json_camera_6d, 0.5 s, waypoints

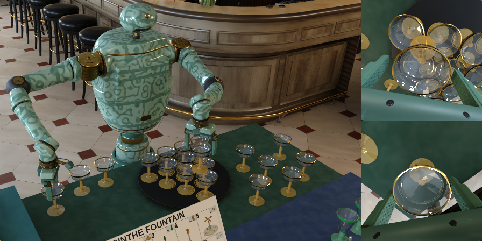R -512 279 1626, -3 88 48, 6 48 -88, 89. L 83 116 1698, 2 86 52, -88 -23 41, 110. Base. Camera 1136, 3 -88 -47
{"right": {"position": [-0.512, 0.279, 1.626], "rotation": [0.998, -0.005, 0.070, 0.064, 0.477, -0.877], "gripper": 0.089}, "left": {"position": [0.083, 0.116, 1.698], "rotation": [-0.468, 0.464, -0.752, -0.884, -0.228, 0.409], "gripper": 0.110}, "base": [0.000, 0.000, 0.000]}

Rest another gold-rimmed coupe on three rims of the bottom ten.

{"right": {"position": [-0.508, 0.258, 1.616], "rotation": [0.997, -0.006, 0.074, 0.068, 0.477, -0.876], "gripper": 0.084}, "left": {"position": [0.087, 0.096, 1.690], "rotation": [-0.464, 0.465, -0.754, -0.886, -0.227, 0.405], "gripper": 0.110}, "base": [0.000, 0.000, 0.000]}
